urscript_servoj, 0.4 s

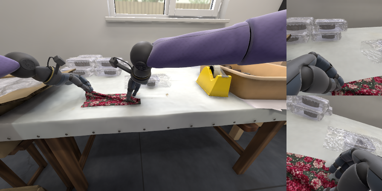R joints 84 9 -91 71 40 -62 102, 658 5 787, 7 35 -93, 94 -34 -6, 31, tips 17 17 106, 26 63 107, 7 63 107. L joints 70 35 -67 67 74 -34 44, 705 191 795, 5 -62 -78, -99 -11 3, 0, tips 17 -39 106, 26 -42 107, 7 -42 107. Torso joints 246. Head -6 27. Camera 263 -8 988, 88 -9 -47, -10 -100 0
servoj([1.4672, 0.1655, -1.5959, 1.2367, 0.6994, -1.0804, 1.7879]) # right
rq_move(161) # right
set_thumb([0.017, 0.017, 0.106]) # right
set_index([0.026, 0.063, 0.107]) # right
set_middle([0.007, 0.063, 0.107]) # right
servoj([1.2255, 0.6150, -1.1741, 1.1721, 1.2876, -0.6011, 0.7688]) # left
rq_move(255) # left
set_thumb([0.017, -0.039, 0.106]) # left
set_index([0.026, -0.042, 0.107]) # left
set_middle([0.007, -0.042, 0.107]) # left
set_torso([0.246])
set_head([-0.0978, 0.4796])

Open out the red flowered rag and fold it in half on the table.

servoj([1.4676, 0.1661, -1.5957, 1.2432, 0.6976, -1.0849, 1.7920]) # right
rq_move(195) # right
set_thumb([0.017, 0.025, 0.105]) # right
set_index([0.026, 0.058, 0.105]) # right
set_middle([0.007, 0.058, 0.106]) # right
servoj([1.2254, 0.6151, -1.1741, 1.1721, 1.2880, -0.6009, 0.7680]) # left
set_thumb([0.019, -0.057, 0.099]) # left
set_index([0.026, -0.029, 0.100]) # left
set_middle([0.007, -0.034, 0.103]) # left
